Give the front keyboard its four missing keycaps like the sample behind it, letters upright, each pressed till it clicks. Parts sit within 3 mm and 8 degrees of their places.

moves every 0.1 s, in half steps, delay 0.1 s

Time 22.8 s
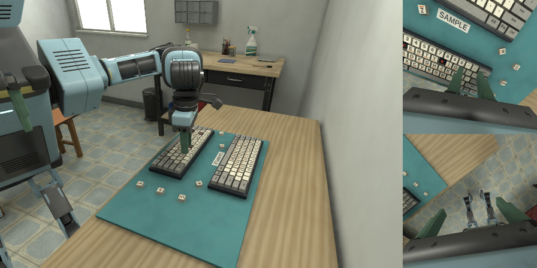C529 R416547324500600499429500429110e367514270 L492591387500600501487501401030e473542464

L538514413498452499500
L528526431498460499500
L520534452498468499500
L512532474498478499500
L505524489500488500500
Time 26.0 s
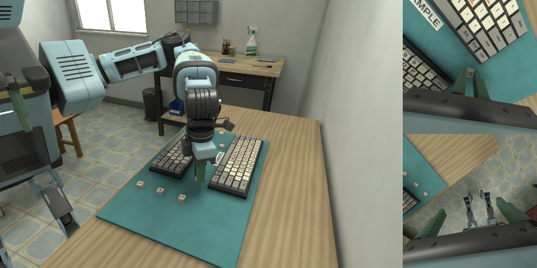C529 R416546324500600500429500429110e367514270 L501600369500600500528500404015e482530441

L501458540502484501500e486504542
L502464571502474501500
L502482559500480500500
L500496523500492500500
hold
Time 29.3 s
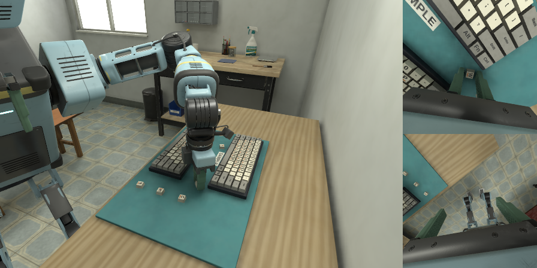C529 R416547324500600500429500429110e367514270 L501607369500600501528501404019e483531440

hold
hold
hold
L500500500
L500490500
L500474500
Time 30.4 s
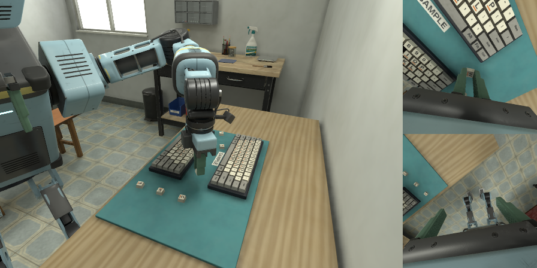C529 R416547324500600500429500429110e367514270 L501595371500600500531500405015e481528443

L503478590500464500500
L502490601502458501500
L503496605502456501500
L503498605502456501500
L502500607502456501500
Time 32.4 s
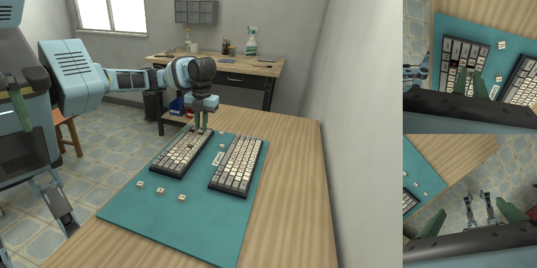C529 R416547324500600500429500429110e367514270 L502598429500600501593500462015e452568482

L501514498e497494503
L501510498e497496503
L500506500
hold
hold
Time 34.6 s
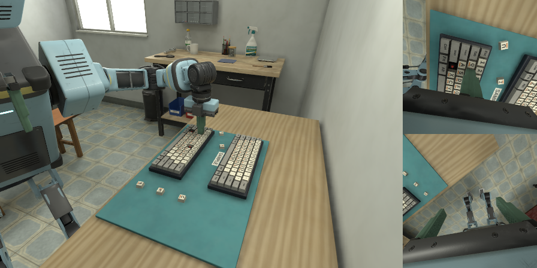C529 R416547324500600500429500429110e367514270 L502601429501600501592500462000e451567483

L500524500499500502500
hold
L499518502
L500496500
L498470499e506484500
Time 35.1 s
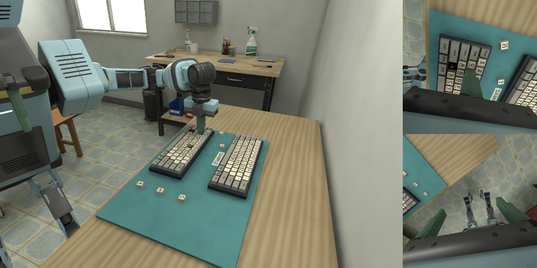C529 R415547324500600500429500429110e367514270 L502601429501600500592499462000e451567483

L498450499e508474500
L498452499e512480495
L501472498e507488498
Le502498499
hold
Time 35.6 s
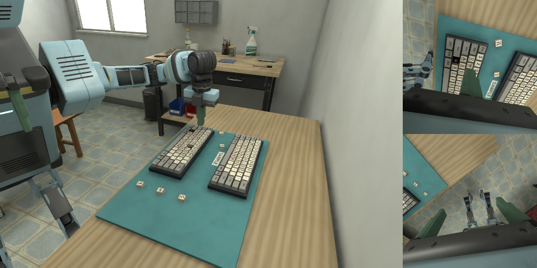C529 R416547324500600500429500429110e367514270 L502592429500600500592500462000e453563483

hold
L509500505500504500530
L520498510500508500500
L529498515500522500500
L536498519500538500500
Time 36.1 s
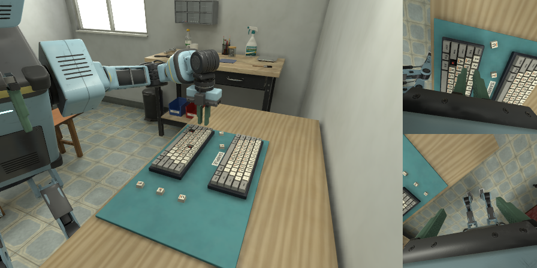C529 R416547324500600500429500429110e367514270 L505592430500600500590500457022e454562482

L540498520500554500500
L544500521500564500500
L545504524500568500500
L541510522500568500500
L536518519500566500500
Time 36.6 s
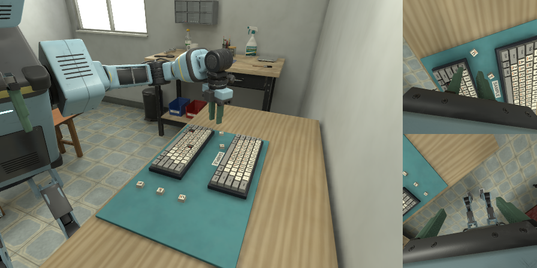C529 R416547324500600500429500429110e367514270 L516592436500600500554500416030e457560480

L531526515501560498500
L520526510501550498500
L510526507502540501500
L505520504502528501500
L502514501500516500500e497496503
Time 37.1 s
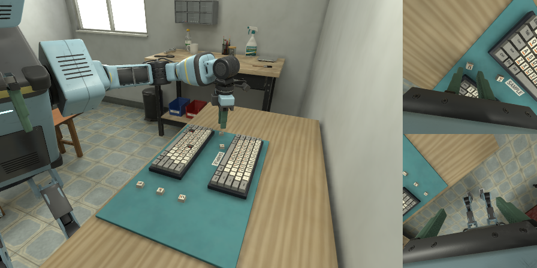C529 R416547324500600500429500429110e367514270 L522599440500600500509500400030e458559479

Le497496503
hold
hold
hold
L500516500500502500500
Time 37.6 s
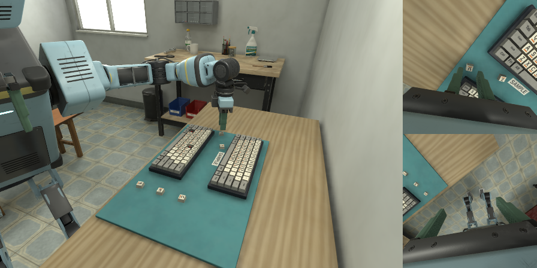C529 R416547324500600500429500429110e367514270 L522600440500600500505500400030e458559480

L498532499
L500534500
L500528500
L500518500
L500510500
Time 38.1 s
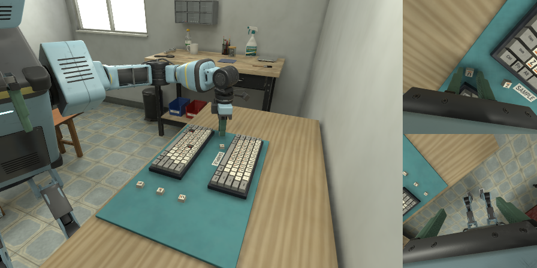C529 R416547324500600500429500429110e367514270 L522607439500600500504500400030e457560480

hold
hold
hold
L500500500500500500470
hold
hold
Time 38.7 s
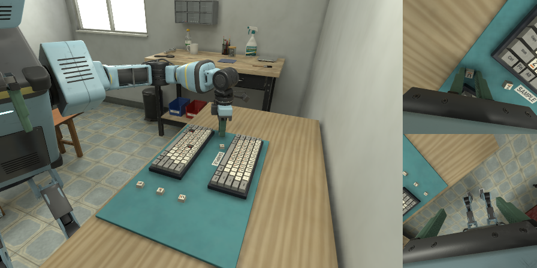C529 R416547324500600500429500429110e367514270 L522607439500600500504500400017e457560480

hold
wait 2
L500498500
L500492500
L500484500500504500500
L498478499500510500500
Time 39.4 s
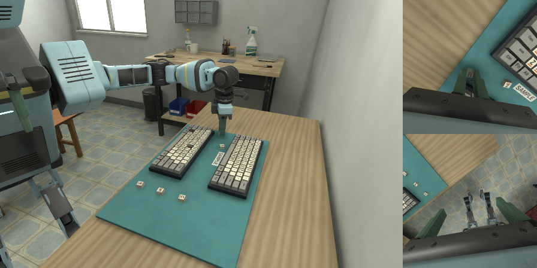C529 R416547324500600500429500429110e367514270 L522606440500600500504500400015e457560480

L498472499500526500500
L499466498500546500500
L496464493500564500500
L489464486502576501500
L483470480502582501500e505490497
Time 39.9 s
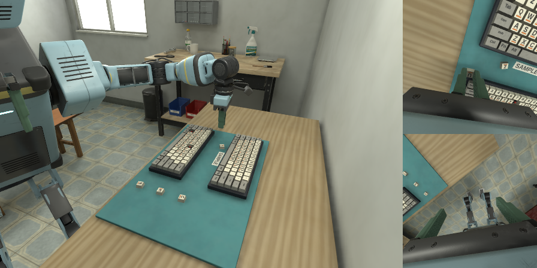C529 R416547324500600500429500429110e367514270 L521597439500600500463500407015e458559480

L478476477500582500500e499490502
L474484474499582502500
L473488471499582502500
L474490469500582500500
L474494469500582500500
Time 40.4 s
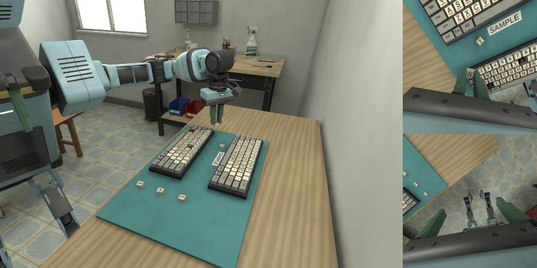C529 R416547324500600500429500429110e367514270 L515592431500600500408500460015e459558479

L472496469499582502500
L472498469499582502500
L472500469500582500500
L472500469500582500500
L472500469500582500500
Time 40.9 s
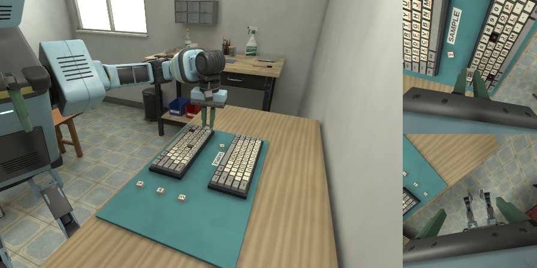C529 R416547324500600500429500429110e367514270 L507591423500600500407500537015e459558479

L472502469499582502500
L472504469499582502500e504486499
L474504469500582500500e506490495
L472506469500582500500e509496492
L474506469500582500500e508492494
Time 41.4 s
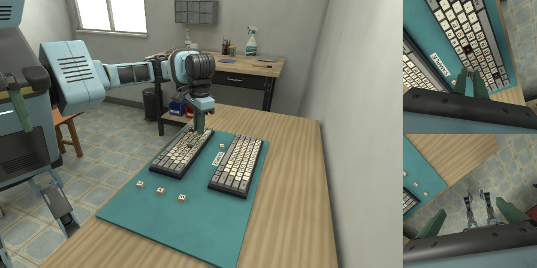C529 R416547324500600500429500429110e367514270 L499592414500600500460500592015e461556478

L475510472500578500500
L476512474500574500500
L483514480499562502500
L489516486499548502500
L493514494500532500500
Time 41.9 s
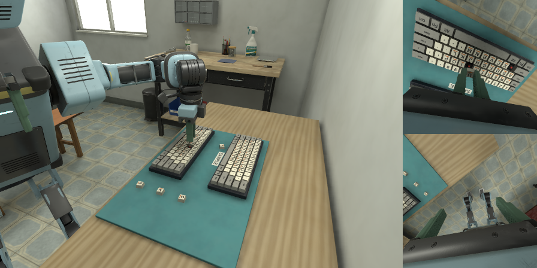C529 R416547324500600500429500429110e367514270 L493595408500600501526500597015e463555476

L497510497500518500500
hold
L500502500
hold
hold
L501508502
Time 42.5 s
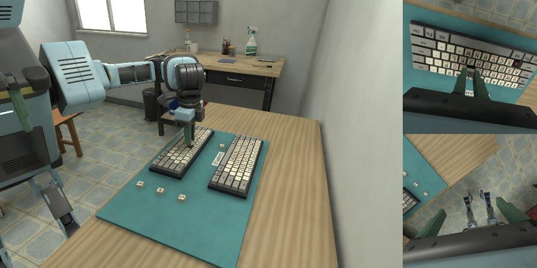C529 R416547324500600500429500429110e367514270 L493597407500600501537500593015e463555476

L501516504500502500500
L501516504
L499514502
L500510500
L500506500
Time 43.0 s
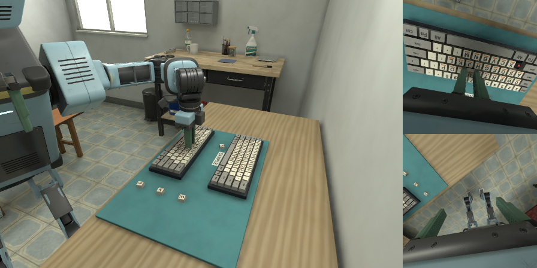C529 R416547324500600500429500429110e367514270 L493600408500600500538500592015e462556477

hold
hold
hold
L500500500500500500510
L500500500500500500508
hold
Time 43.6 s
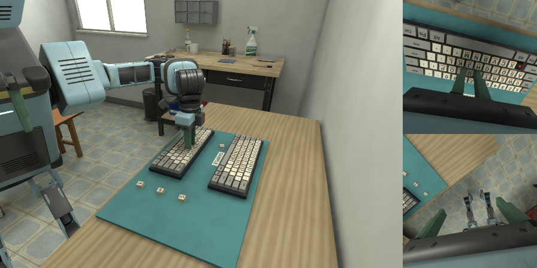C529 R416547324500600500429500429110e367514270 L493601408500600500538500592025e462556477

hold
L500496500
L500488500
L500486500
hold
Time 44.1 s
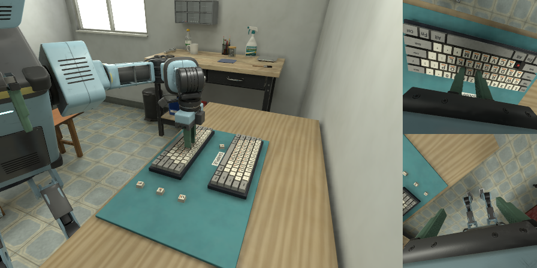C529 R416547324500600500429500429110e367514270 L493599408500600500538500592023e462556477

hold
hold
L501502498500500500477
L501504498
L501508498
L500512500
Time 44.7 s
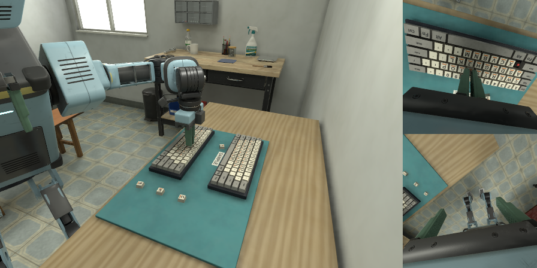C529 R416547324500600500429500429110e367514270 L493599407500600500538500592000e462556477

L500516500
L499518502
L499522502
L499524502
L499524502
L499520502
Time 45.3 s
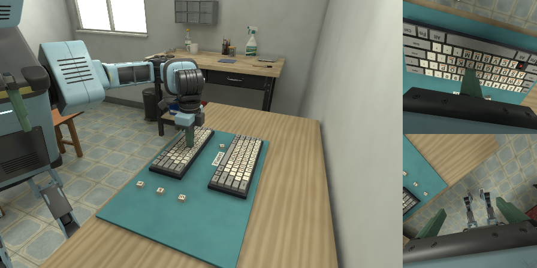C529 R415547324500600500429500429110e367514270 L493601407501600500538500592000e462556477

L499496502
L500470500
L500452500
L498452499
L498472499
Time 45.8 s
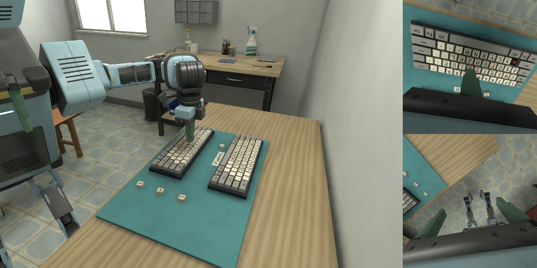C529 R416547324500600500429500429110e367514270 L493594408500600500538500592000e463555476

L501490498
hold
hold
L521500508500498500526
L544498515500494500500
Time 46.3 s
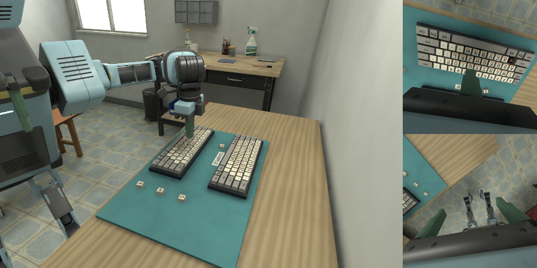C529 R416547324500600500429500429110e367514270 L493592408500600501538500592000e463555476

L563498520500486500500
L576500526500476500500
L581506528501468498500
L580514525501464498500
L565526521501468498500
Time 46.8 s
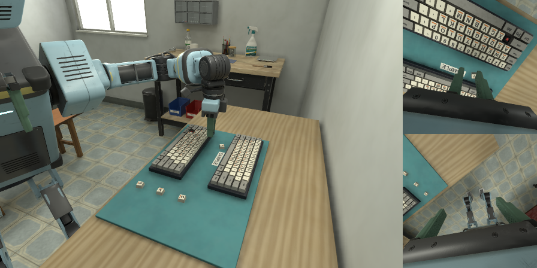C529 R416547324500600500429500429110e367514270 L512592414500600501518500598026e466553473

L544532515499474498500
L522532509499482498500
L509524505500492500500
L502512501500496500500
hold
